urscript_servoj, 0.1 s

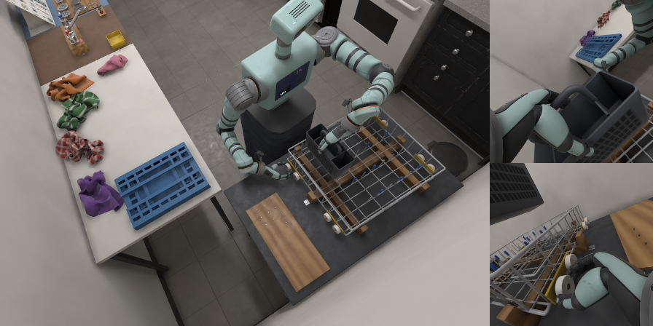R joints -17 12 18 128 101 -83 52, 323 -217 917, 5 94 -34, 98 -12 -17, 32, tips 12 17 104, 20 60 105, 6 62 105. L joints 97 23 -51 77 129 -93 7, 440 -118 1170, 0 0 -100, 11 99 0, 70, tips 13 2 104, 20 -81 105, 5 -81 106. Torso joints 277. Base. Camera 714 -620 2101, -41 20 -89, 60 79 -10
servoj([-0.3041, 0.2088, 0.3127, 2.2384, 1.7544, -1.4563, 0.8990]) # right
rq_move(155) # right
set_thumb([0.012, 0.017, 0.104]) # right
set_index([0.020, 0.060, 0.105]) # right
set_middle([0.006, 0.062, 0.105]) # right
servoj([1.6914, 0.3982, -0.8846, 1.3499, 2.2569, -1.6291, 0.1255]) # left
rq_move(33) # left
set_thumb([0.013, 0.002, 0.104]) # left
set_index([0.020, -0.081, 0.105]) # left
set_middle([0.005, -0.081, 0.106]) # left
set_torso([0.277])
set_base([0.000, 0.000, 0.0000])

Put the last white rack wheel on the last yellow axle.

servoj([-0.3067, 0.2033, 0.3064, 2.2432, 1.7488, -1.4545, 0.8992]) # right
rq_move(150) # right
set_thumb([0.013, 0.015, 0.104]) # right
set_index([0.020, 0.061, 0.105]) # right
set_middle([0.006, 0.063, 0.105]) # right
servoj([1.6927, 0.3981, -0.8849, 1.3513, 2.2568, -1.6286, 0.1275]) # left
rq_move(80) # left
set_thumb([0.012, -0.023, 0.104]) # left
set_index([0.020, -0.067, 0.106]) # left
set_middle([0.005, -0.069, 0.105]) # left
set_base([0.000, 0.000, 0.0002])
